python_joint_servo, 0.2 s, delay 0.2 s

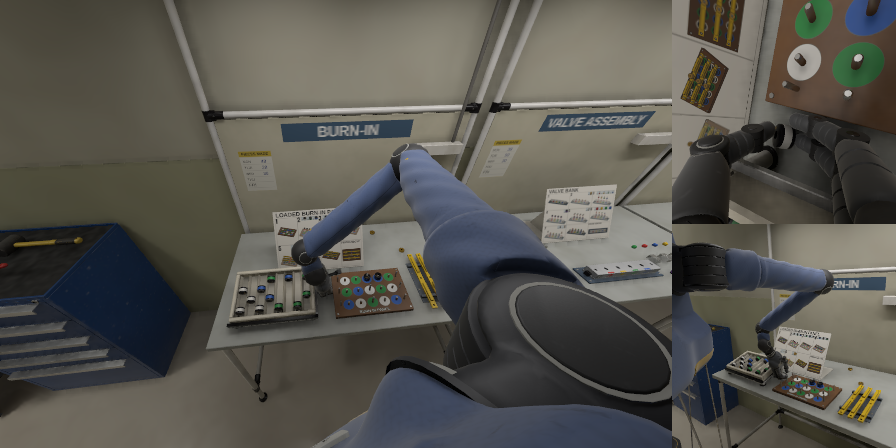R joints 84 43 -127 114 -69 -48 8, 654 -382 35, 37 -37 -85, -82 31 -48, 21, tips 0 -23 175, 15 16 176, -15 25 178. Torso joints 925. Base. Camera 126 -59 891, 62 -45 -64, -59 -81 0
arm.servo_j([1.467, 0.759, -2.214, 1.987, -1.202, -0.845, 0.143])
arm.gripper.move(0.021)
arm.move_thumb(0.000, -0.023, 0.175)
arm.move_index(0.015, 0.016, 0.176)
arm.move_middle(-0.015, 0.025, 0.178)
torso.move(0.925)
base.move(0.000, 0.000, 0.000)

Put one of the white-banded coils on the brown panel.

arm.servo_j([1.480, 0.822, -2.161, 1.987, -1.124, -0.668, 0.003])
arm.gripper.move(0.035)
arm.move_thumb(0.000, -0.030, 0.177)
arm.move_index(0.015, 0.029, 0.178)
arm.move_middle(-0.015, 0.029, 0.178)
